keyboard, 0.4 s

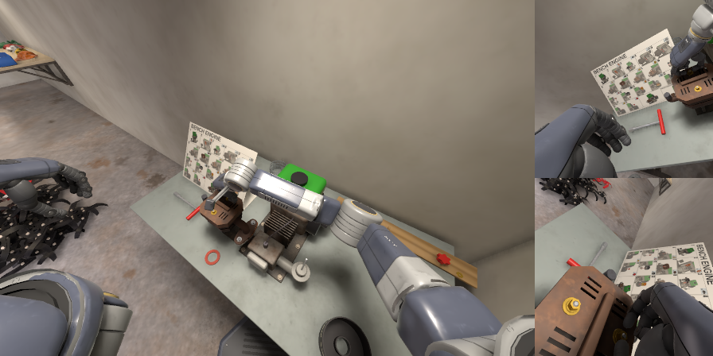R -143 535 396, 9 99 11, -77 0 63, 7, tips 17 31 106, 18 63 108, 7 43 74, -10 40 66, -21 39 60. L -411 309 218, 1 100 0, -25 0 -97, 35, tips 15 -22 124, 21 -72 126, 4 -72 125, -13 -73 121, -28 -74 110. Base. Head 5 47. Camera 722, 0 73 68, 100 0 0

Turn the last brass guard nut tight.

R> d1 f1 w1 x3 thumb 0 5 0 index 0 -4 0
